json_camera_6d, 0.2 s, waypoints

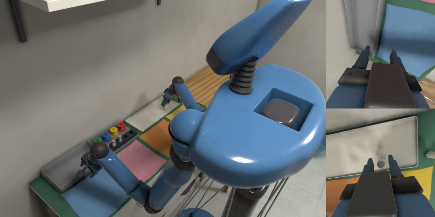R 16 -39 1808, -35 59 73, 61 -45 65, 44. L -353 288 1207, -42 53 74, 67 73 -14, 60. Base. Camera 1113, 7 -80 -60
{"right": {"position": [0.016, -0.039, 1.808], "rotation": [-0.707, -0.678, 0.201, 0.612, -0.445, 0.654], "gripper": 0.044}, "left": {"position": [-0.353, 0.288, 1.207], "rotation": [0.616, -0.438, 0.655, 0.669, 0.730, -0.142], "gripper": 0.060}, "base": [0.000, 0.000, 0.000]}

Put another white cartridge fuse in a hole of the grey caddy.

{"right": {"position": [0.014, -0.031, 1.815], "rotation": [-0.707, -0.678, 0.200, 0.612, -0.446, 0.653], "gripper": 0.044}, "left": {"position": [-0.353, 0.288, 1.207], "rotation": [0.616, -0.438, 0.655, 0.669, 0.730, -0.142], "gripper": 0.060}, "base": [0.000, 0.000, 0.000]}
